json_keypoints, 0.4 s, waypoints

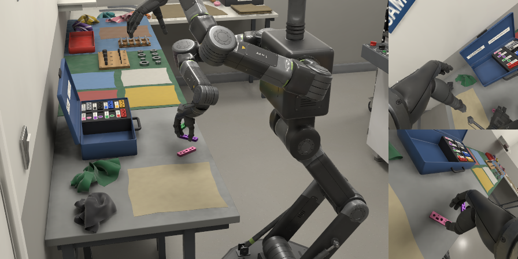R 376 -88 921, 0 -1 -100, 50 -87 0, 40, tips 15 19 124, 24 74 125, 6 75 125, -10 40 66, -21 39 59. L 500 -73 1337, 0 0 -100, -100 0 0, 96, tips 15 12 123, 21 -106 124, 4 -106 125, -13 -107 122, -28 -104 102. Base. Camera 680 1653 1808, -17 -88 -44, -98 20 -1
{"right": {"points": [376.3, -87.2, 1041.3, 361.0, -62.0, 921.2, 390.7, -113.8, 921.4], "thumb": [14.7, 19.4, 124.2], "index": [24.1, 73.6, 125.3], "middle": [5.9, 74.5, 125.2], "ring": [-9.8, 40.4, 65.8], "little": [-21.5, 38.7, 59.4]}, "left": {"points": [499.6, -73.0, 1456.9, 441.6, -73.0, 1336.9, 557.6, -72.8, 1336.9], "thumb": [15.1, 12.0, 123.1], "index": [21.1, -105.7, 124.2], "middle": [4.0, -106.2, 125.3], "ring": [-12.5, -106.9, 121.5], "little": [-28.1, -104.4, 102.2]}, "base": [0.0, 0.0, 0.000]}

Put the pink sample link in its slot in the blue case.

{"right": {"points": [372.6, -79.6, 984.5, 357.7, -54.0, 864.5, 386.3, -106.2, 864.6], "thumb": [14.8, 19.2, 124.2], "index": [24.1, 73.7, 125.3], "middle": [5.9, 74.6, 125.2], "ring": [-9.9, 40.6, 65.4], "little": [-21.3, 38.7, 59.4]}, "left": {"points": [499.6, -73.4, 1456.6, 441.6, -73.4, 1336.6, 557.6, -73.2, 1336.6]}, "base": [0.1, -0.1, 0.000]}
